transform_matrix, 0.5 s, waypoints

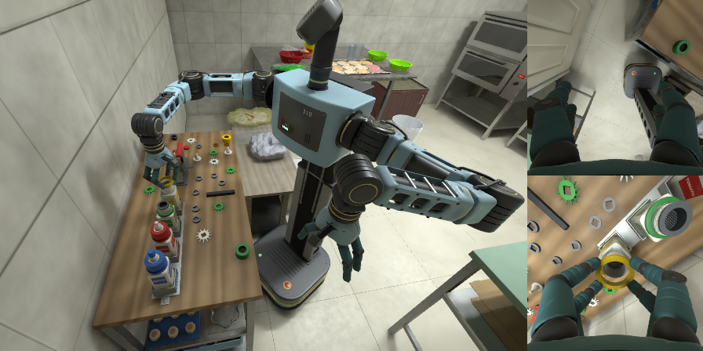R 523 -232 1031, 0 1 -100, 95 31 0, 36, tips 19 -26 130, 19 26 131, -19 25 130, -19 -26 130. L 362 341 1140, 0 0 -100, 0 -100 0, 112, tips 19 66 131, 19 -66 131, -19 -66 131, -19 66 131. Base. Camera 685 458 1628, -51 -55 -66, -76 65 5
right matrix: -0.308 0.951 0.000 0.523 0.951 0.308 0.005 -0.232 0.005 0.002 -1.000 1.031; gripper: 0.036; thumb: 0.019 -0.026 0.130; index: 0.019 0.026 0.131; middle: -0.019 0.025 0.130; ring: -0.019 -0.026 0.130
left matrix: 1.000 -0.001 -0.001 0.362 -0.001 -1.000 0.000 0.341 -0.001 0.000 -1.000 1.140; gripper: 0.112; thumb: 0.019 0.066 0.131; index: 0.019 -0.066 0.131; middle: -0.019 -0.066 0.131; ring: -0.019 0.066 0.131
base: 0.000 0.000 0.000

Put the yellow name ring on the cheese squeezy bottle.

right matrix: -0.307 0.952 0.004 0.525 0.952 0.307 -0.002 -0.231 -0.003 0.004 -1.000 1.014; gripper: 0.021; thumb: 0.018 -0.012 0.126; index: 0.019 0.003 0.123; middle: -0.019 0.003 0.123; ring: -0.019 -0.002 0.123
left matrix: 1.000 -0.001 -0.002 0.362 -0.001 -1.000 -0.001 0.341 -0.002 0.001 -1.000 1.140
